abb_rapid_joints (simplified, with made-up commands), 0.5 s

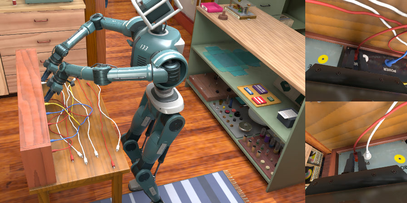R joints 81 58 -101 91 57 -46 50, 589 -335 931, 57 0 -82, 1 100 0, 11. L joints 84 -15 -110 51 -118 61 -99, 591 -125 931, 57 -1 -82, 1 100 0, 11. Torso joints 455. Base. Camera 618 1392 1979, -32 -75 -58, -94 34 7
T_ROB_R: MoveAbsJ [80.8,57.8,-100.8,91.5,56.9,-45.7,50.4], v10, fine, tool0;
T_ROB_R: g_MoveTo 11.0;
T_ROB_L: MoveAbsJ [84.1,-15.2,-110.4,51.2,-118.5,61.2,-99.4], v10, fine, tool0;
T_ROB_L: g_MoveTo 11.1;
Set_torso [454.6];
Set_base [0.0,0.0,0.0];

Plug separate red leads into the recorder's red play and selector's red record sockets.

T_ROB_R: MoveAbsJ [82.4,54.3,-103.0,85.3,58.8,-42.0,48.7], v50, fine, tool0;
T_ROB_R: g_MoveTo 0.4;
T_ROB_L: MoveAbsJ [82.6,-17.4,-110.4,43.0,-118.1,58.3,-104.3], v80, fine, tool0;
T_ROB_L: g_MoveTo 0.0;
Set_torso [452.5];
Set_base [-0.4,0.1,0.0];
